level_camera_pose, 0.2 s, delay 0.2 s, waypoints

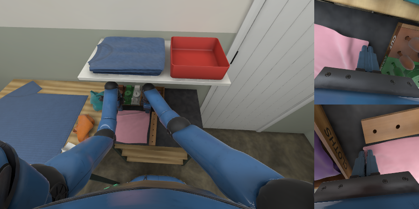R -70 770 494, -9 100 -3, -5 -3 -100, 8. L -268 770 510, 0 100 -3, 5 3 100, 2. Head 3 54. Camera 794, 0 81 58, 100 0 0
R483693374491600497495497400008 L433692377500600497505503600002 E500500

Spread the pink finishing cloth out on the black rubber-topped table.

R483691373491600497495497400005 L433691377500600497505503600003 E501500
